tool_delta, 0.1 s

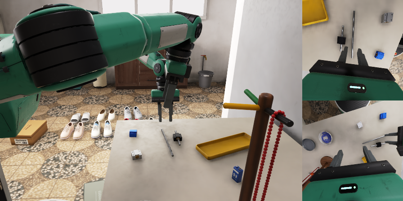R 48 243 617, -19 98 1, 2 0 100, 66. L 59 413 822, 2 97 -24, -100 2 -3, 31. Camera 500, 0 37 93, 100 0 0

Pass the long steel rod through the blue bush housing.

R502505504500501501500 L497500520502503488500
